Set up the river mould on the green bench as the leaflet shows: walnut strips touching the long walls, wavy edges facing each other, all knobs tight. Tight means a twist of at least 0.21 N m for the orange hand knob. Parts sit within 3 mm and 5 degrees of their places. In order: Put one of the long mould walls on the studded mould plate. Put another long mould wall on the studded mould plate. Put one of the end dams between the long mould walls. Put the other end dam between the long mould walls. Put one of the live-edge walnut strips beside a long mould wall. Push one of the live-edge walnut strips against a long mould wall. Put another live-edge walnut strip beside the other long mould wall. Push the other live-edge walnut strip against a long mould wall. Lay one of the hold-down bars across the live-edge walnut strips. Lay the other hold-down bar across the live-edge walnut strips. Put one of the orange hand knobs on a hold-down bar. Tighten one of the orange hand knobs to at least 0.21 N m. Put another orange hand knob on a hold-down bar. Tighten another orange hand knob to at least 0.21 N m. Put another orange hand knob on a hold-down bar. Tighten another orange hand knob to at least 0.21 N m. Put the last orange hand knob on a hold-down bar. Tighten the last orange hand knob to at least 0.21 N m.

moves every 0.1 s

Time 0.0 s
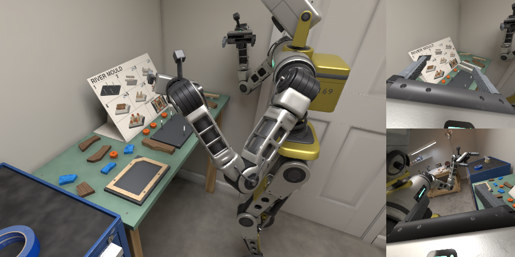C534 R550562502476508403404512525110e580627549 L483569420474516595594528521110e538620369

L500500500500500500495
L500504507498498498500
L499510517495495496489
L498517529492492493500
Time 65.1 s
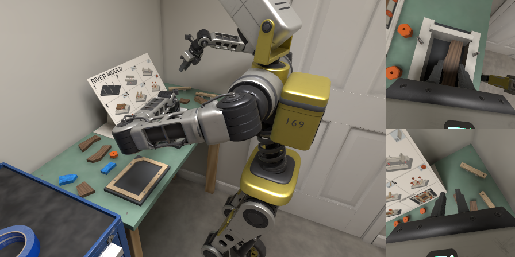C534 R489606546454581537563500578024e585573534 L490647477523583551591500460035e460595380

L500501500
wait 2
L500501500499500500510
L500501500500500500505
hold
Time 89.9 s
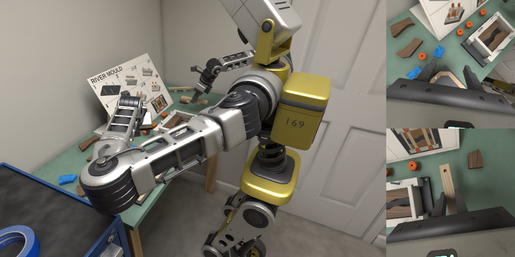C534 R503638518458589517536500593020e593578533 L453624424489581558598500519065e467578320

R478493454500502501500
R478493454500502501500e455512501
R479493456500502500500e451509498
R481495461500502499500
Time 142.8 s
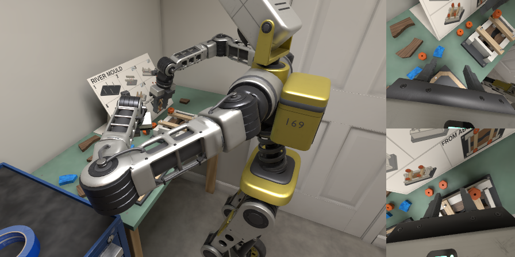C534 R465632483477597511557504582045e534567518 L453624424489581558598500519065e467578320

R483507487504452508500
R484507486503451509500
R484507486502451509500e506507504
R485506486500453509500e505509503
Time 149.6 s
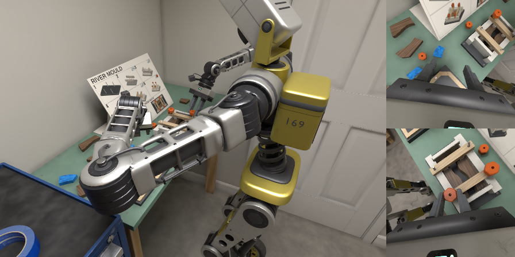C534 R503635480461584462431500572029e587575534 L453624424489581558598500519065e467578320

R500505500
R500504500
R500504500
R500505500
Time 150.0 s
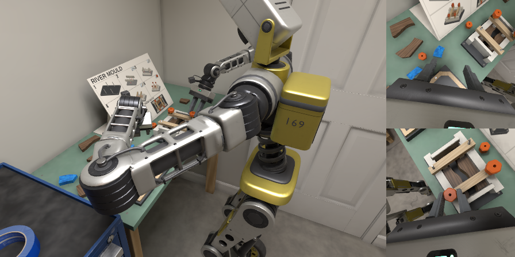C534 R503637480461584462431500572029e587576534 L453624424489581558598500519065e467578320

R500504500
hold
hold
R500500500
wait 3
R500500500500500500514
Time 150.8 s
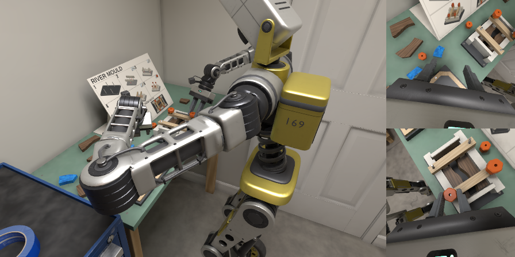C534 R503637480461584462431500572029e587576534 L453624424489581558598500519065e467578320

hold
hold
hold
R500500500501493499500
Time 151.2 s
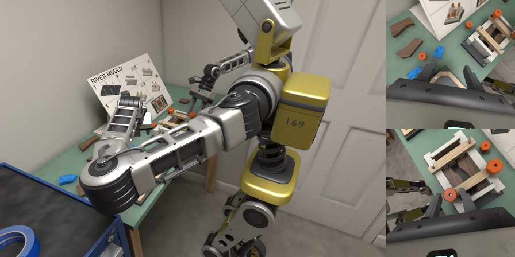C534 R503637480461584462431500572043e587576534 L453624424489581558598500519065e467578320

R500501500503476498500
R500502500505462497500
R500501499507455497500
R501499499509451497500
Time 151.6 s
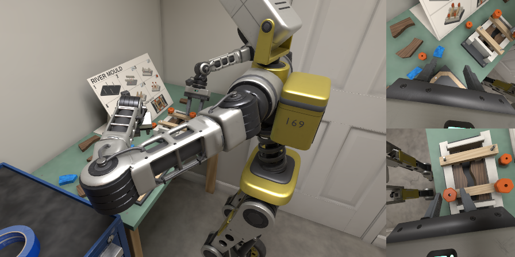C534 R503638479486588455405499530043e576576534 L452624424489581558598500519065e467578320

R501499500511449499500e454494495
R501500501512448501500
R501500501513448504500
R500500501512449506500
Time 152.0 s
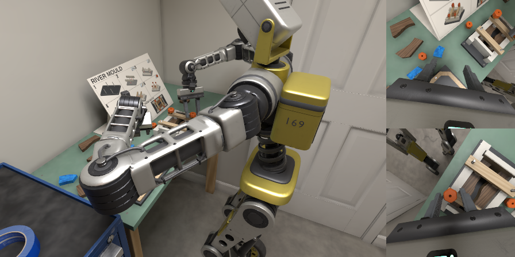C534 R504637480514595473412499453043e558574531 L452624424489581558598500519065e467578320

R500499501511449508500
R500499501509449510500
R500500500506449511500e496494499
R499500500503449510500
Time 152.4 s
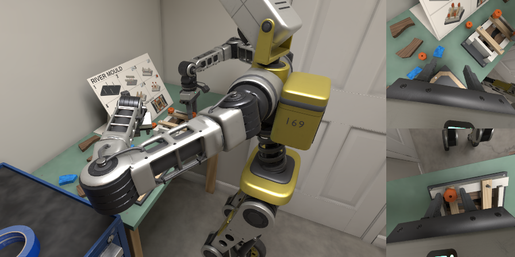C534 R504637480511599496471500404043e552572528 L453624424489581558598500519065e467578320

R499500500501449509500
R500500501500452508460
R500499500499469504460
R500499500499488501460
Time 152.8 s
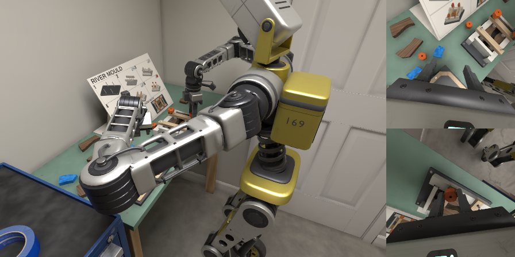C534 R504637480500600500535500406030e555571529 L453624424489581558598500519065e467578320

R500500500500498500490
R500500500500503500490
R500500500500523500490
R500500500500545500500e501499501
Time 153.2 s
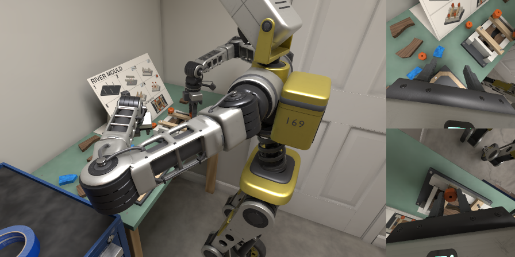C534 R504637480500600500523500403029e555572530 L453624424489581558598500519065e467578320

R500500500500556500500
R500500500500559500500
R500500500500559501500
R500500500500558500500
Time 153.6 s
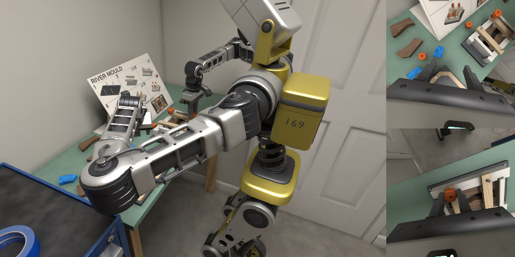C534 R504637480500600500440500420029e555573530 L453624424489581558598500519065e467578320

R500500500500558500500
R500500500500559501500e501501500
R500500500500559500500
R500500500500559500500
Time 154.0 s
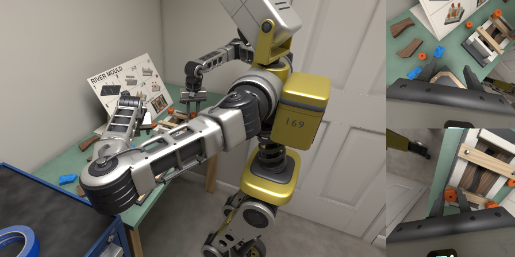C534 R504637480500600500400500496029e555574530 L452624424489581558598500519065e467578320

R500500500501559501500
R499500500501559500500
R499500500500558500500e500501500
R499500500500558501500
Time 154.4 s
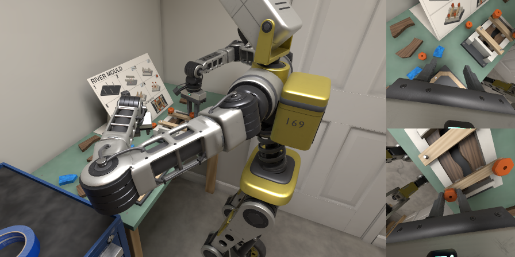C534 R504637480500600500434500575029e556576530 L453623424489581558598500519065e467578320

R499500500500559500500
R499500500500559500500
R499500500501559501500
R499500500501559500500
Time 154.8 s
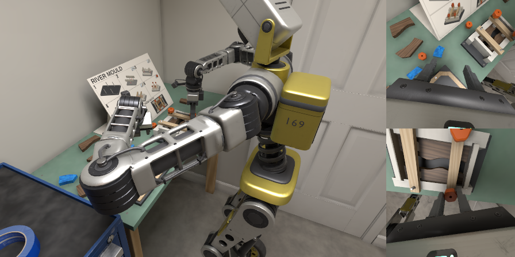C534 R504637480500600500518500598029e556578529 L453624424489581558598500519065e467578320

R499500500500559500500e499502499
R499500500501559500500
R499500500501558500500
R499500500501558500500
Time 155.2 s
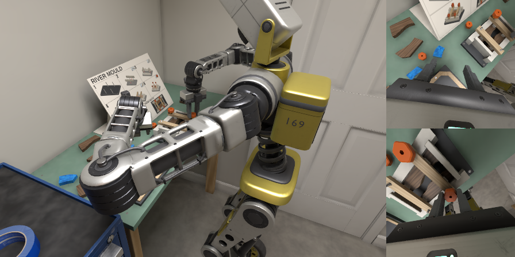C534 R504637480500600500588500548029e556580529 L453624424489581558598500519065e467578320

R499500500501559500500
R499500500500556500500e501503500
R500500500500536500500
R500500500500514500510
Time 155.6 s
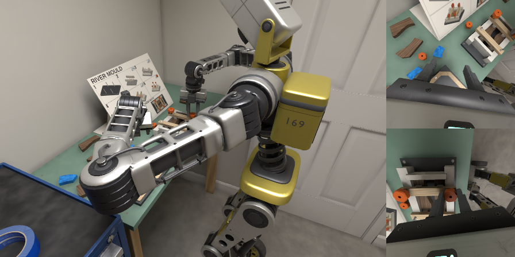C534 R504637480500600500597500476029e557581529 L453623424489581558598500519065e467578320

R500500500500503500508
R500500500
hold
R500500500500497500500
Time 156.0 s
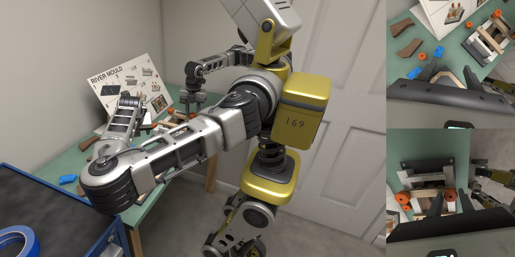C534 R504637480500600500596500473037e557582529 L453624424489581558598500519065e467578320

R500500500500477500500
R500500500500454500500
R500500500500444500500
R500500500500442500500e499493501
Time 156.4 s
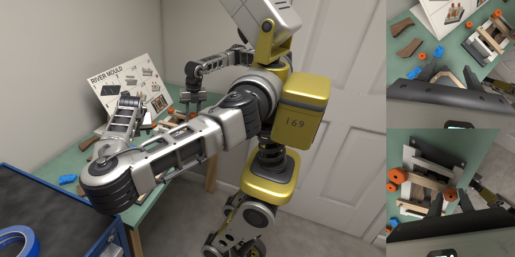C534 R504637480500600500596500529037e556581529 L453624424489581558598500519065e467578320

R500500500500441500500
R500499500500441500500
R500500500500441500500
R500500500500442500500
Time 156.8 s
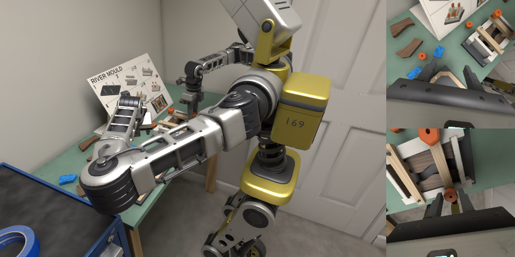C534 R504637480500600500537500593037e556578529 L453624424489581558598500519065e467578320

R500500500500442500500e498493500
R500500500500441500500
R500500500500441500500
R501500500500441500500
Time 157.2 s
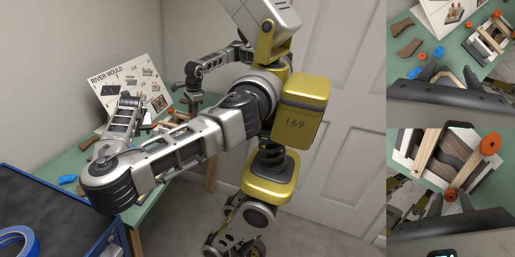C534 R504637480500600500451500587037e556576529 L453624424489581558598500519065e467578320

R500500500500441500500
R500500500500442500500
R499500500500442500500e500494501
R500500500500441500500
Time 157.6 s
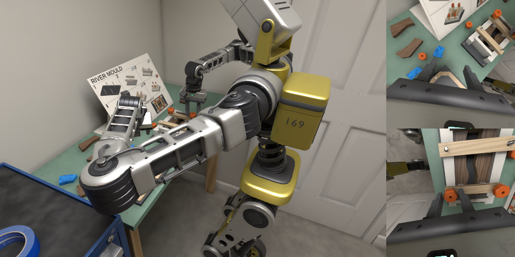C534 R504637480500600500401500517037e555575530 L453624424489581558598500519065e467578320

R500500500500441499500
R500500500500441499500
R500500500500442500500
R500500500500442500500e499495500
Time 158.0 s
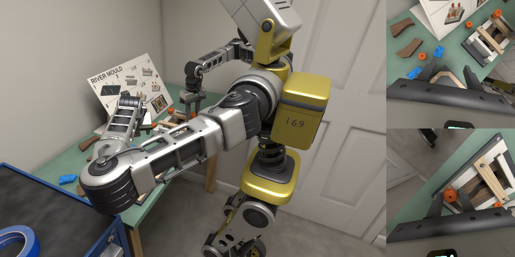C534 R504637480500600500425500434037e555573530 L452624424489581558598500519065e467578320

R500500500500441500500
R500500500500441500500
R500500501500442500500
R500500500500444500462
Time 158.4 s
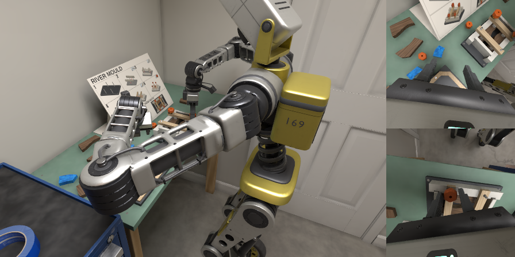C534 R504637480500600500505500400037e555572530 L453624424489581558598500519065e467578320

R500500500500463500500
hold
hold
hold
hold
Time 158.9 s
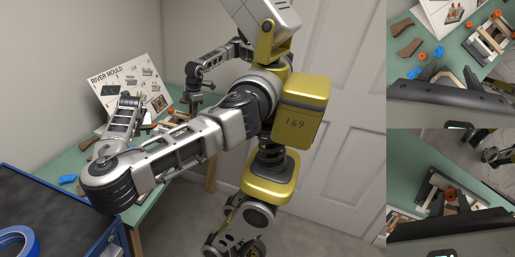C534 R504637480500600500536500407029e555572530 L453624424489581558598500519065e467578320

R500500500500525500500e499496500
R500500500500549500500
R500500500500557500500
R500500500500559500500
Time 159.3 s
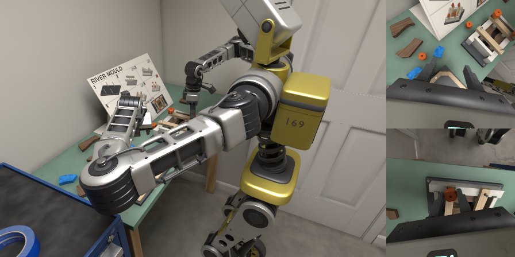C534 R504637480500600500479500402029e555572530 L453624424489581558598500519065e467578320

R500500500500559500500
R500500500500559500500
R500500500500559500500
R500500500500558500500e500501500
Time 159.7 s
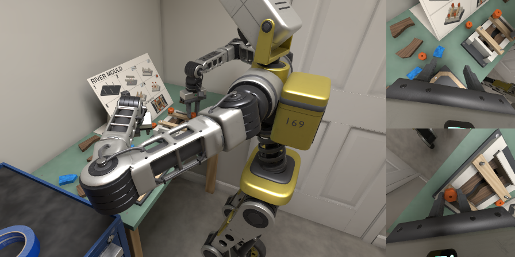C534 R504637480500600500410500456029e555574530 L453624424489581558598500519065e467578320

R500500500500558500500
R500500499500559500500
R500500499500559500500
R499500499500559500500
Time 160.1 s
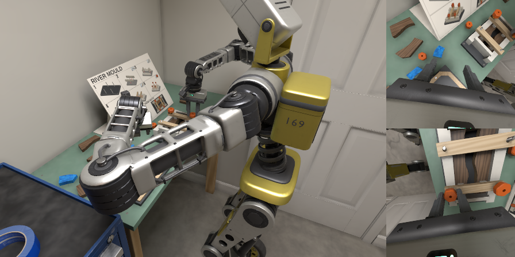C534 R504637480500600500409500542029e556575530 L453624424489581558598500519065e467578320

R499500500500559500500e500501500
R499500500500559501500
R499500500500559501500
R499500500500558500500
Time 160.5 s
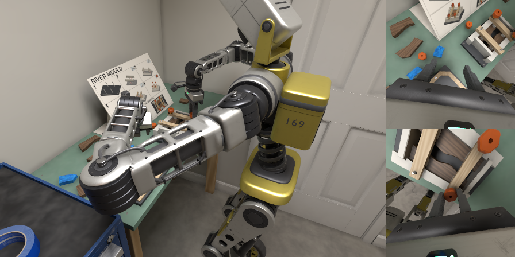C534 R504637480500600500476500597029e556577530 L453624424489581558598500519065e467578320

R499500500500558500500
R499500500501559501500
R499500500501559500500e501502501
R499500500500559500500
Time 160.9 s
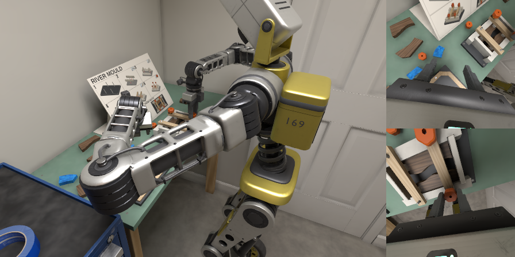C534 R504638480500600500560500580029e556579529 L453624424489581558598500519065e467578320

R499500500500559500500
R499500501500559500500
R499500501501559500500e500502500
R499500501501554500500
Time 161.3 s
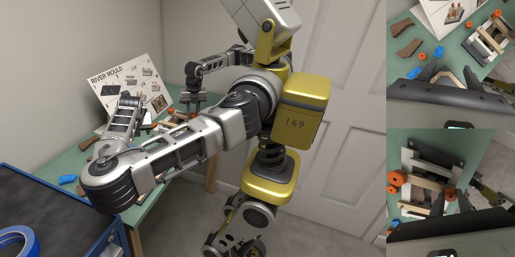C534 R504638480500600500600500503029e556581529 L453624424489581558598500519065e467578320

R500500501500534500500
R500500501500512500510
R500500501500502500508
hold
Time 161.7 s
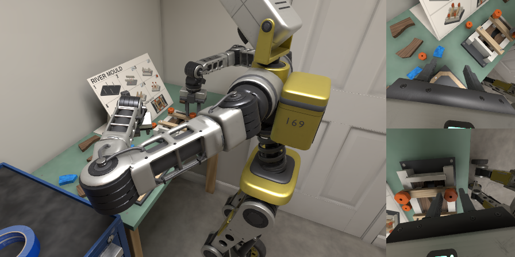C534 R504638480500600500596500473039e557581529 L452624424489581558598500519065e467578320

hold
R500500499500496500500
R500500500500475500500
R500500500500452500500
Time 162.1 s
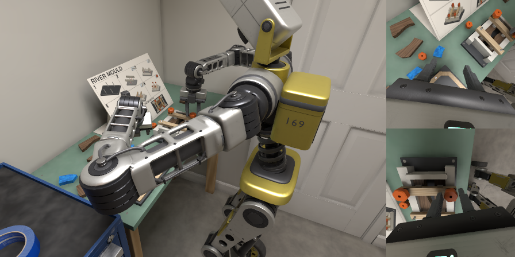C534 R504638480500600500599500489037e557581529 L453624424489581558598500519065e467578320

R500500500500443500500
R500500500500442500500
R500500500500441500500e499493501
R500500500500441500500
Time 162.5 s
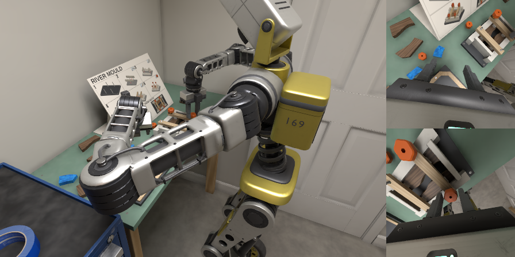C534 R504638480500600500572500569037e556579529 L453624424489581558598500519065e467578320

R500500500500442500500
R500500500500442500500
R500500500500441500500
R500500499500441500500e499493501
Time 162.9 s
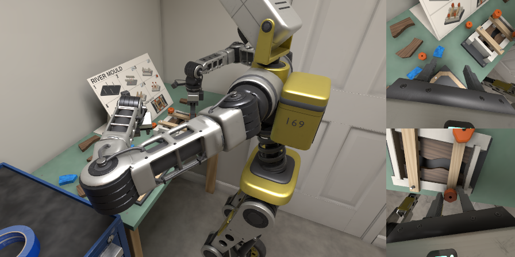C534 R504638480500600500491500600037e556578529 L453624424489581558598500519065e467578320

R500500500500441500500
R500499500500441500500
R500500500500442500500
R500500500500442500500
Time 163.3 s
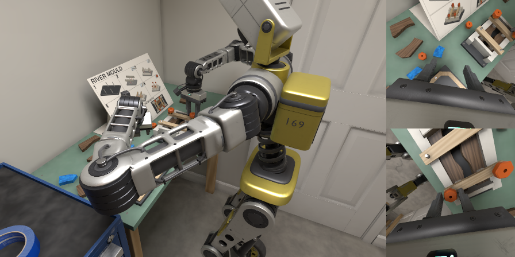C534 R504638480500600500417500556037e556576530 L453624424489581558598500519065e467578320

R500500500500441500500e499494500
R500500500500441499500
R500500500500441499500
R500500500500442500500
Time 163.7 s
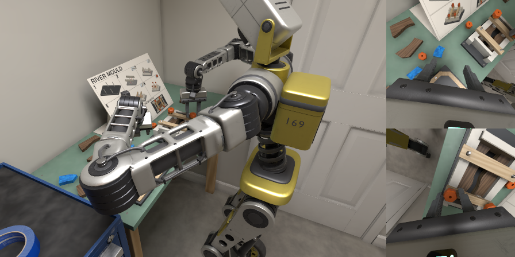C534 R504638480500600500405500470037e555574529 L453624424489581558598500519065e467578320

R500500500500442500500
R500500500500441500500
R500500500500441500500e499493500
R500500500500441500500
